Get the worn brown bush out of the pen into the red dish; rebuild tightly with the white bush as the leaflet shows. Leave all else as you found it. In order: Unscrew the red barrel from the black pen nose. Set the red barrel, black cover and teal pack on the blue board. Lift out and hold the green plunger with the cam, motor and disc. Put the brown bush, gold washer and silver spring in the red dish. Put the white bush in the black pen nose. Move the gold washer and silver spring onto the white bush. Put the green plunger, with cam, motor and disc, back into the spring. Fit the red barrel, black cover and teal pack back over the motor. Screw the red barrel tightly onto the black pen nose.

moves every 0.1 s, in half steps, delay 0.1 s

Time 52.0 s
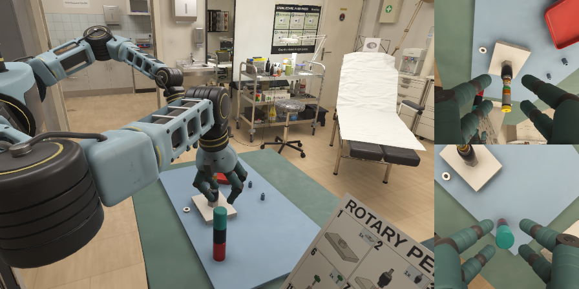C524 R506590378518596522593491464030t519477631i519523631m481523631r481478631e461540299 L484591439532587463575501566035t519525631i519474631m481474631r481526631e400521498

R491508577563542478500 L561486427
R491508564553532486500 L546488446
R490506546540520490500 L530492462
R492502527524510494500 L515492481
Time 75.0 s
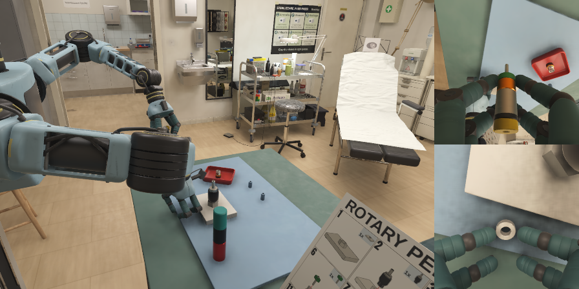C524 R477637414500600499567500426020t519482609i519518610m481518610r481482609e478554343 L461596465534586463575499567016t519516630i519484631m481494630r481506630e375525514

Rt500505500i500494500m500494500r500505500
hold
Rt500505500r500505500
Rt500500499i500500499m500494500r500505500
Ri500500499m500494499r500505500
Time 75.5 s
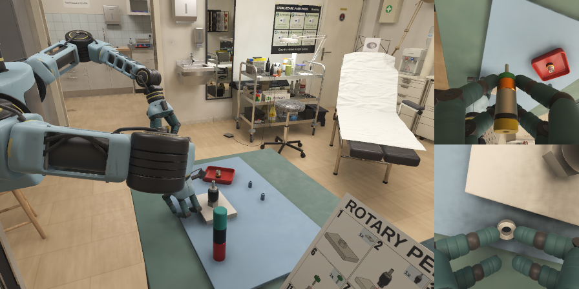C524 R477637414500600500567500426012t519486610i519515610m481513610r481487609e478554343 L461596465534586463575499567016t519516630i519484631m481494630r481506630e375525514

Rt500499500r500505500
Rm500495500r500505500
Rm500495500r500505500
Rt500501499i500498499m500499499r500501499
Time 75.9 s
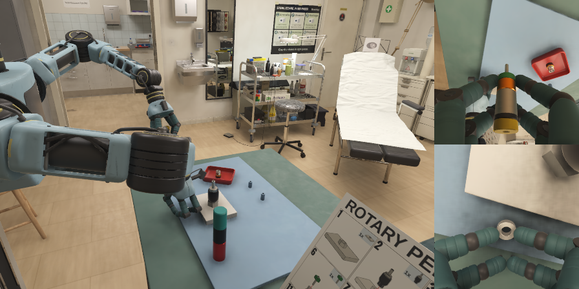C524 R477637414500600500567500426013t519485609i519515609m481506610r481493610e478554343 L461596465534586463575499567016t519516630i519484631m481494630r481506630e375525514

Rt500503498i500495497m500498497r500502497
hold
Rm500497497r500503497
R497498499
R497488499
R497478499
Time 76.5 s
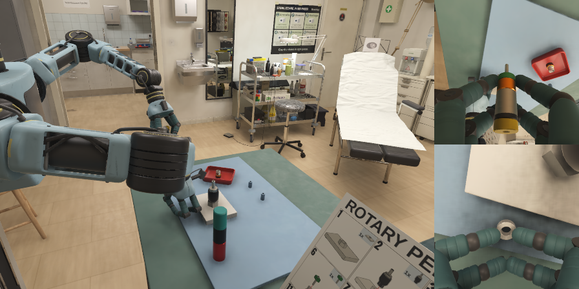C524 R477637414500600500567500426010t519486608i519513608m481506608r481493608e478553343 L461596465534586463575499567016t519516630i519484631m481494630r481506630e375525514

R499466498
R502456499
R513436500
R527418504e502460495
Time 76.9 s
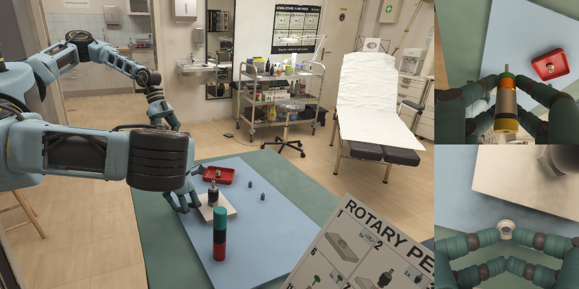C524 R477632414500600500567500426010t519486608i519513608m481506608r481493608e478552342 L461596465534586463575499567016t519516630i519484631m481494630r481506630e375525514

R548402506
R566394510t500502499
R579392513
R579400513
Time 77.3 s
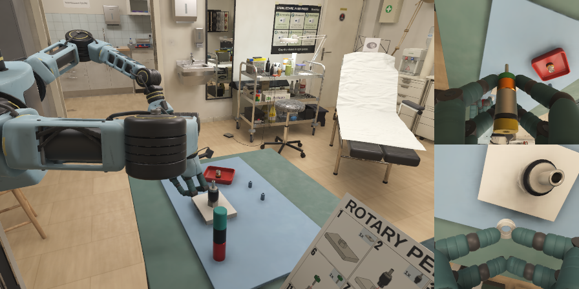C524 R485615416500600500567500426010t519487608i519513608m481506608r481493608e478543341 L461596465534586463575499567016t519516630i519484631m481494630r481506630e375525514

R564442509
R544490506
R523524501
R509532500
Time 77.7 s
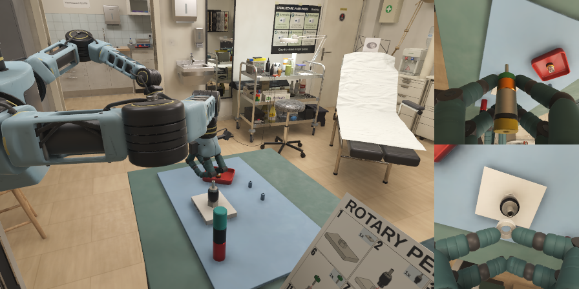C524 R496607417499600500567500426010t519487608i519513608m481506608r481493608e478542344 L461596465534586463575499567016t519516630i519484631m481494630r481506630e375525514

hold
R499510498
hold
hold
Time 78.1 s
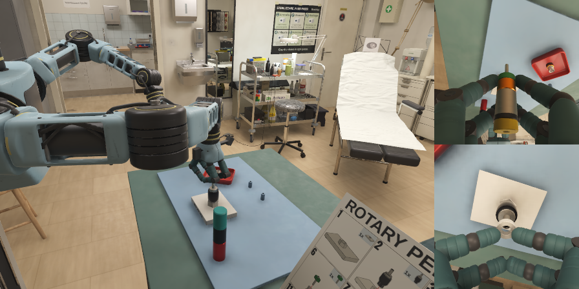C524 R497610417499600499567500426010t519487608i519513608m481506608r481493608e478543344 L462596465534586463575499567016t519516630i519484631m481494630r481506630e375525514

hold
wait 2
R497508499
R496514497
R496514497
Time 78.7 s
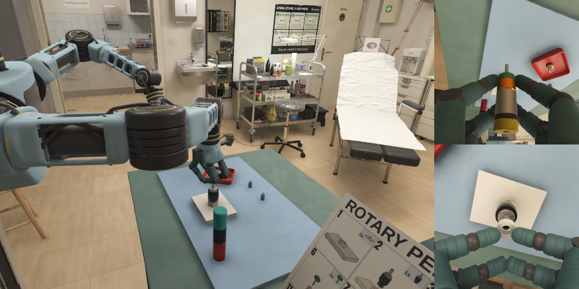C524 R497611417499600500567500426010t519487608i519513608m481506608r481493608e478543344 L461596465534586463575499567016t519516630i519484631m481494630r481506630e375525514

hold
hold
hold
hold
R497510499
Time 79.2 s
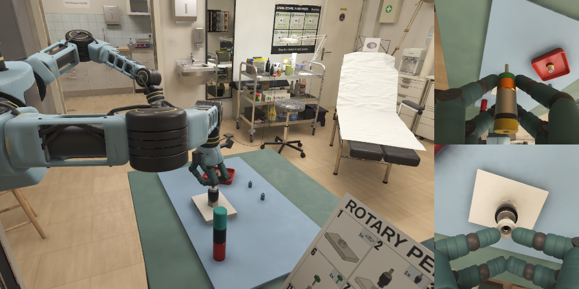C524 R497612417500600500567500426010t519487608i519513608m481506608r481493608e479544344 L461596465534586463575499567016t519516630i519484631m481494630r481506630e375525514

R497520499
R499526498
R499526498
hold
